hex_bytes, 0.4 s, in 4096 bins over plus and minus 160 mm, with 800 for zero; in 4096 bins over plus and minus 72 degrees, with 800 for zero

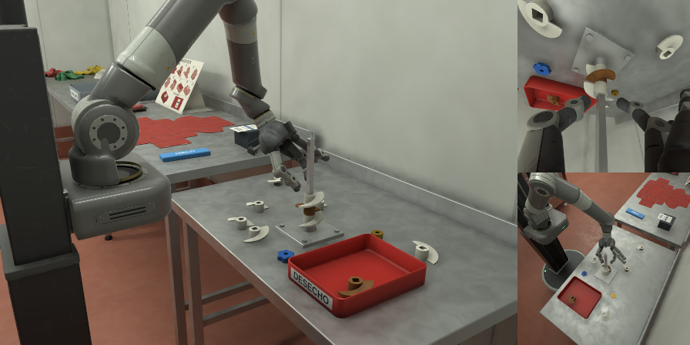R 109 455 1240, 51 82 -26, 53 -6 84, 44, tips 0 -35 176, 30 124 157, 0 33 178, -30 122 159. Camera 610, 0 33 94, 100 1 0

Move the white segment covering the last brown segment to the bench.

7E77C79DA8097FF808B52800800800800800800800800800800800800
